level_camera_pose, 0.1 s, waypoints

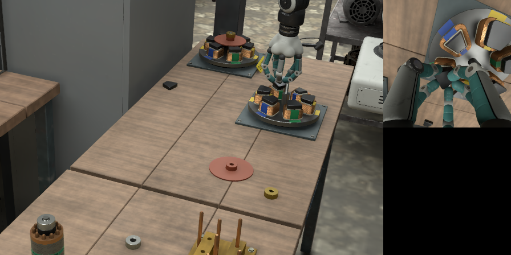R 324 750 1745, -1 100 3, -81 1 -58, 31, tips 0 -28 144, 14 -5 140, 10 13 140, -12 22 145, -22 -7 144. Base. Camera 1707, 3 47 88, 100 -6 0
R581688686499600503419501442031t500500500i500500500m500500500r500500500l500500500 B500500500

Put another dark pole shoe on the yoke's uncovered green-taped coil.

R581687686499600503418501442016t500508496i500500499r501485493l508501496
